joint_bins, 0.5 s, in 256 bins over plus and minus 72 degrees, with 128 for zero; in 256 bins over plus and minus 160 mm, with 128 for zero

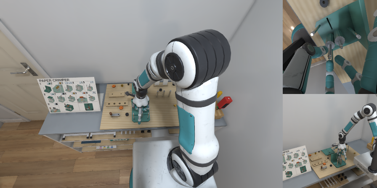R joints -24 21 128 1 32 103, 429 167 173, -2 0 -100, 17 -98 -1, 23, tips 0 -20 147, 113 -37 129, 11 16 147, -12 15 146, -112 -36 130. Torso joints 768. Base. Camera 16 185 905, 59 -3 -81, -5 -100 0

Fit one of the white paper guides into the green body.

145 136 103 126 144 77 37 128 128 128 128 128 127 128 128 128 128 128 128 128 128 128 128 128 128 128
